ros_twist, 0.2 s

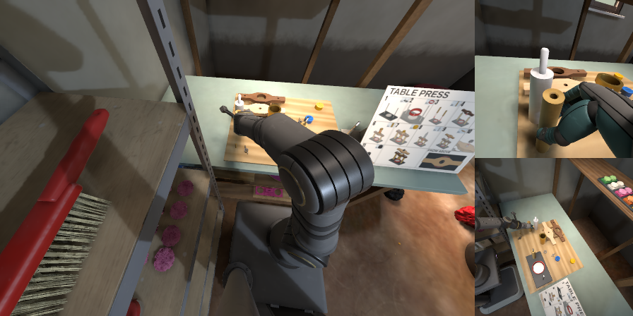R 497 220 884, 33 46 -83, 81 -59 0, 22, tips 13 20 105, 17 54 106, 3 54 106. Base. Camera 6 167 1393, 51 6 -86, 12 -99 0

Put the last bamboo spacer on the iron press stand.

twist: {linear: {x: 0.000, y: 0.000, z: 0.000}, angular: {x: 0.00, y: 0.00, z: 0.00}}
gripper: {position: 0.007}
thumb: {thumb_x: 0.003, thumb_y: 0.039, thumb_z: -0.008}
index: {index_x: 0.000, index_y: 0.001, index_z: -0.003}
middle: {middle_x: 0.000, middle_y: -0.016, middle_z: -0.007}
cmd_vel: {linear: {x: 0.000, y: 0.000}, angular: {z: 0.00}}
